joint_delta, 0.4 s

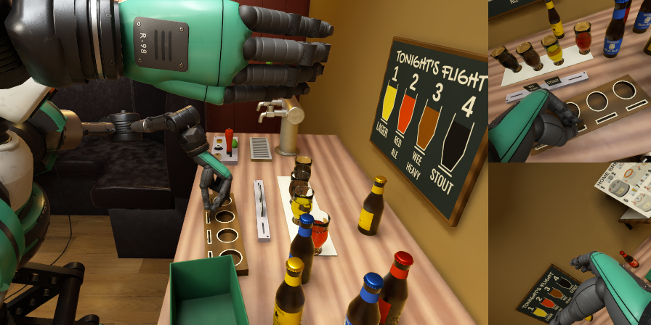R joints 50 98 23 129 72 -62 140, 497 -276 488, 79 61 -4, 61 -79 -6, 96, tips 15 -12 123, 21 106 124, 4 106 125, -13 107 122, -28 104 102. L joints 85 44 -58 118 68 -85 65, 512 50 57, -27 -27 -92, -96 14 24, 0, tips 15 -38 125, 24 -51 126, 6 -52 125, -10 -41 59, -22 -41 53. Torso joints 97. Base. Camera 375 -580 509, 29 84 -46, 95 -32 3

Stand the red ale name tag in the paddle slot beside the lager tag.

R500501500500500500500500 L475529499551444542520500t500493498i499503498m500503499r500500500l500500500 B500500500
